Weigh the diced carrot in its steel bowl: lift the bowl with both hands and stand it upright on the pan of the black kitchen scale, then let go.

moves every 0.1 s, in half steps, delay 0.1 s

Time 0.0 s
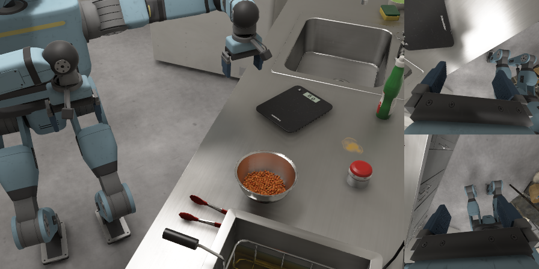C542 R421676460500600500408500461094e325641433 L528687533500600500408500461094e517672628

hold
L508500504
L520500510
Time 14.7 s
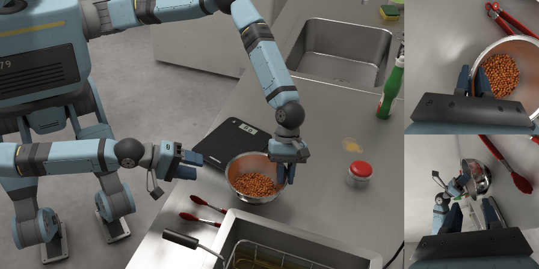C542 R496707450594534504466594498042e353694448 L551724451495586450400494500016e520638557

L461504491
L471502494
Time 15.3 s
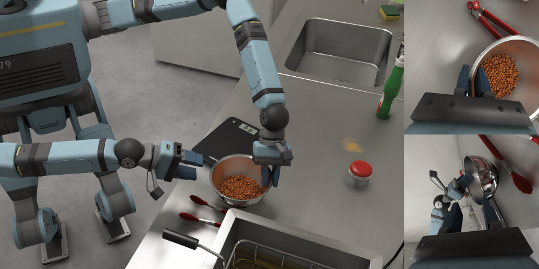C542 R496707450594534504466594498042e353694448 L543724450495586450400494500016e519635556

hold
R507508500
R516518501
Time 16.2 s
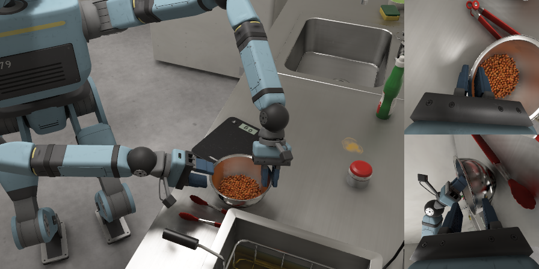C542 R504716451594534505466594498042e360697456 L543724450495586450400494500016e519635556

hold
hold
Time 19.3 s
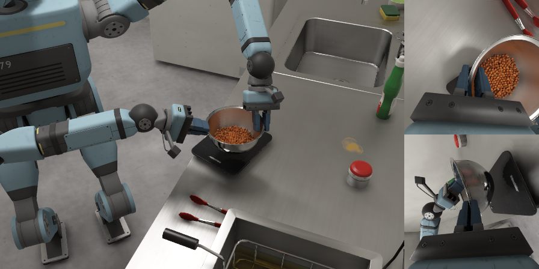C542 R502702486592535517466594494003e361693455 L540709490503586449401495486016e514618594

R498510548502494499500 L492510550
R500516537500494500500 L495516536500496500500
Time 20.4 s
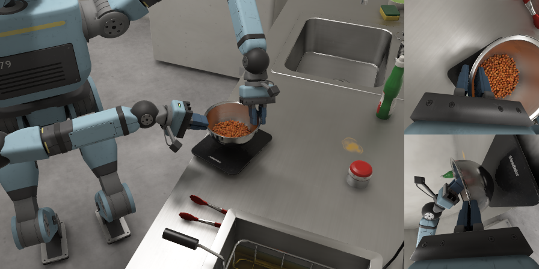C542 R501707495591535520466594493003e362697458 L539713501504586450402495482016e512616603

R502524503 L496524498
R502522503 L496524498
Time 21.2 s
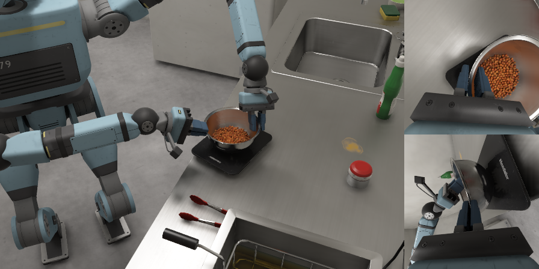C542 R501713495592535520466594493003e362700459 L539719501504586450402495483016e514618600

hold
R501502502500500500500
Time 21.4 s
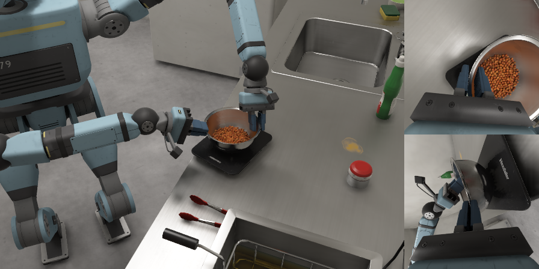C542 R501713495592534520467594493004e362700459 L539719501504586449402495483016e514618600

hold
hold
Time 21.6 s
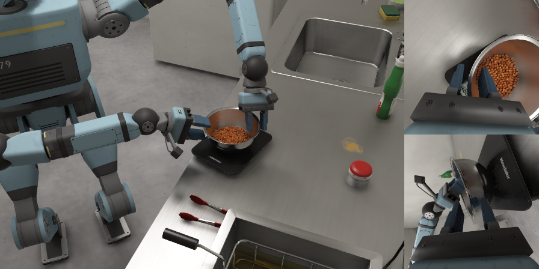C542 R501713495592534521467594493042e362700459 L539719501504586450402495483043e514618600

R500500500
L500496500
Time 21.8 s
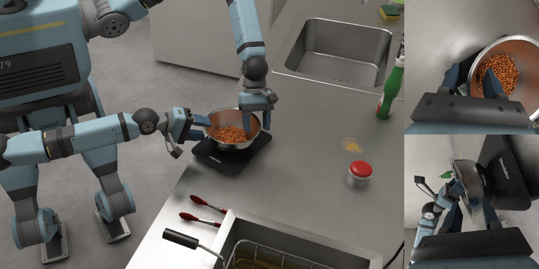C542 R501713495592534520467594493042e362700459 L539719501504586450402495483050e514618600

R499498498 L500480500
R493492498 L500460500
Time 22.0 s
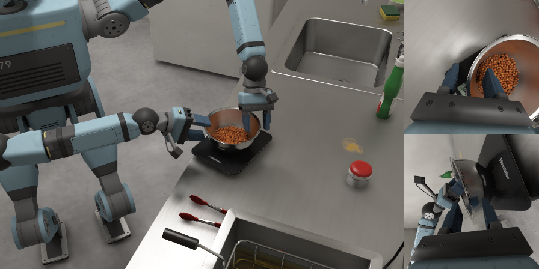C542 R501713495592534520467594493042e362700459 L539719501504586450402495483050e514618600

R476476495 L499436498501496502500
R456460490 L499422498501488502500e468450507
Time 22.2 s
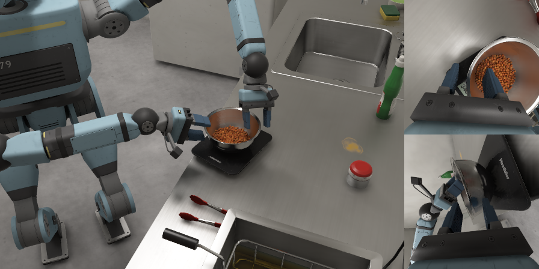C542 R501712495592534520466594493042e362700459 L539715501504586450402495483050e513616602

R441454484 L494432495502478503500e459430481
R433454477 L487454490504468505500e455426456
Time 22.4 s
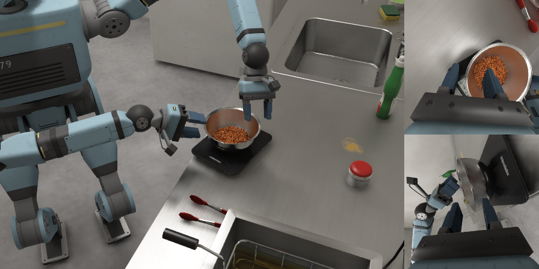C542 R496708494592534520466594493042e358700455 L539706501506586450403494478050e509611603

R428460474 L483472483504464505500e455432446
R425464469 L479482481502466503500e457440442
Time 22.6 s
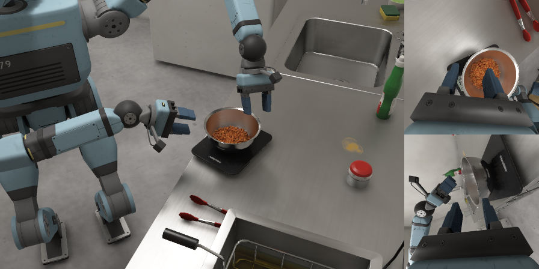C542 R488703492592534520467594493042e352699450 L537701500510587452406493467050e504603598

R420468462 L473490480502466503500e457446435
R417472459 L468496477501466504511e455450426
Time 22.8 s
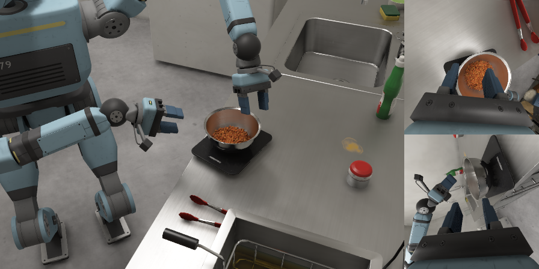C542 R480699488592534520467594493042e345699444 L535699497515588455411492454050e500596592

R420476455 L465500473502466506500e453456423
R420480452 L464502472502466506522e464470435
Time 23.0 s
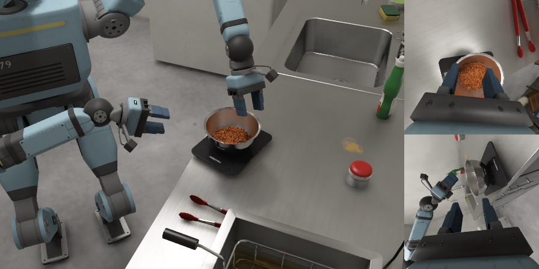C542 R471696484592534520467594493042e336698439 L532698495520588457418491443050e494590584

R422482451 L463500470504466505500e487492462
R424482451 L461500471504464505513e502504479
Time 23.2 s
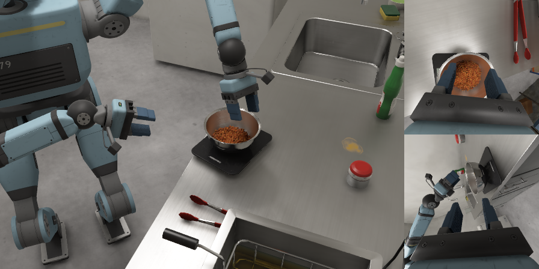C542 R462693478592534520467594493042e327696435 L527698492523589461427489432070e490587576

R427486452 L460500470501464504500e503506478
R430488452 L457500469501464504511e505508476
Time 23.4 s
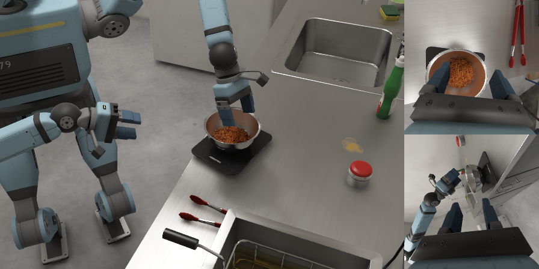C542 R453691473592534520467594493042e318694431 L523698488526590466437489423083e490587573

R436490453 L456500468502464506500e508512474
R441490457 L459500468502462506500e510514473
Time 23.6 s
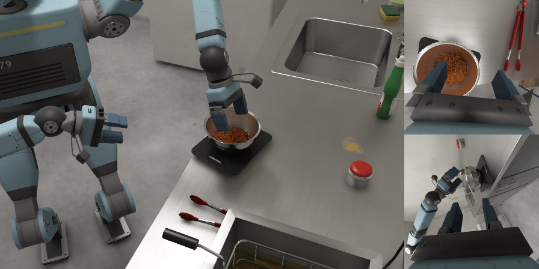C542 R443690466592534520467594493042e305691427 L517698484530591472451489413094e491589569

R449492461 L460502470501462504500e510516470
R455494466 L460502473502464503500e512518469
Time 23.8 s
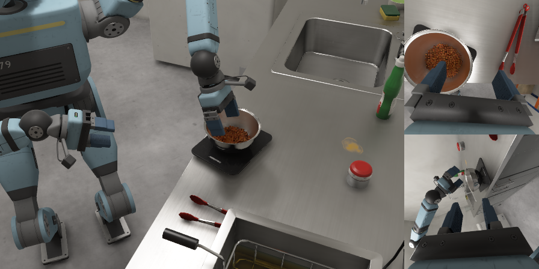C542 R438689463592534520467594493042e301690427 L514698481531592476462489408094e491589567

R464496472 L463500473504464505500e512518469
R472498479 L464500475502464506500e512520469
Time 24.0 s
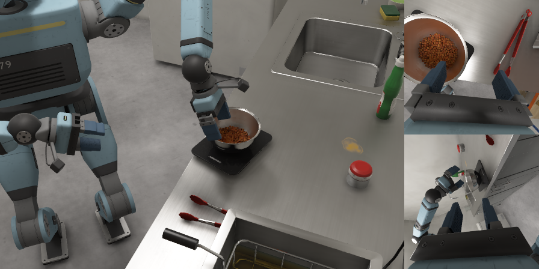C542 R433688459592534520467594493042e295688426 L509698478534592481475489404094e492591564

R483498487 L469502478502464506500e517526475
R492498493 L471504481502464506500e523532478
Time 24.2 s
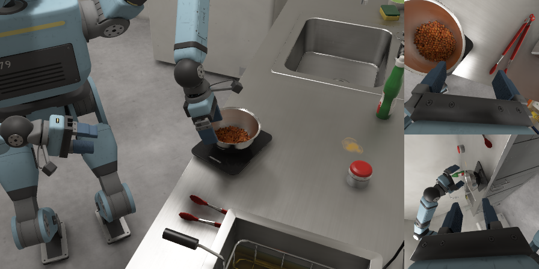C542 R430688456592534520467594493042e291688426 L505698475534593487489490401094e494593560

L475510483502464506500e529538479
L480518487502464506500e532544479
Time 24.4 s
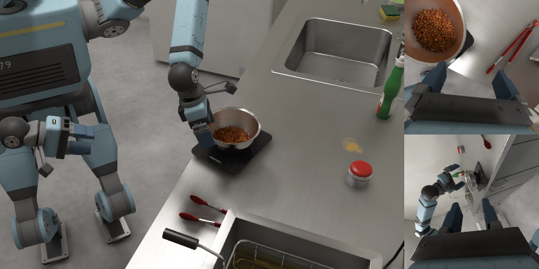C542 R429687455592534520467594493042e290687426 L502698473533594492504491401094e496597558

L487526492501464504500e533550481
L492532496501464504500e537556483
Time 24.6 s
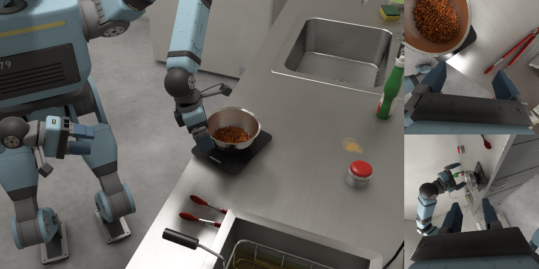C542 R429688455592534520467594493042e290687426 L499700472532595498518492402094e499602555

L496538501504464505500e538560484
L500546503504464505500e535560487
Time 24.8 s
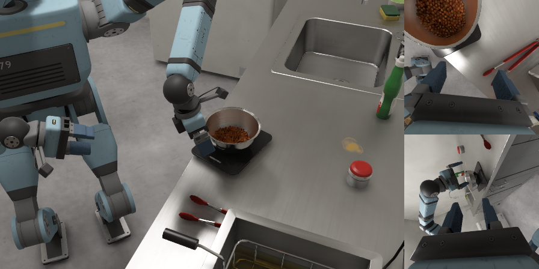C542 R429687455592534520467594493042e290687426 L498705471530595504535493407094e506611552

L501550504502464506500e523548483
L501552504502464506500e511532477
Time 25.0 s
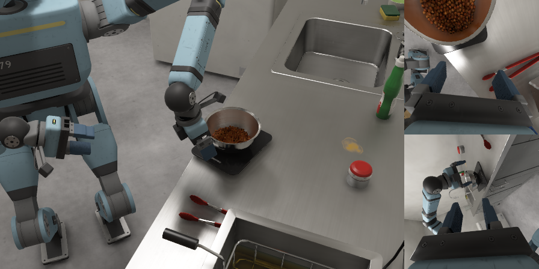C542 R429688455592534520467594493042e290687426 L498710472527596509548495413094e508617550

L499552506501464504500
L499552506502464503500
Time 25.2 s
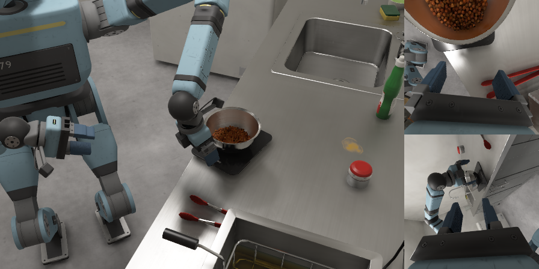C542 R429687455592534520467594493042e290687426 L498715472524596513557497418094e509618549

L499546506504468505500
L501538504501474504500
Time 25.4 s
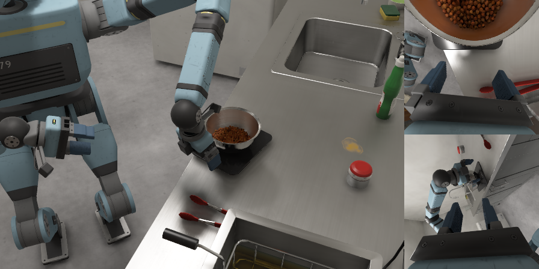C542 R429688455592534520467594493042e290687426 L498720473521596517569498427094e509621546

L502530503500484503500
L501522502
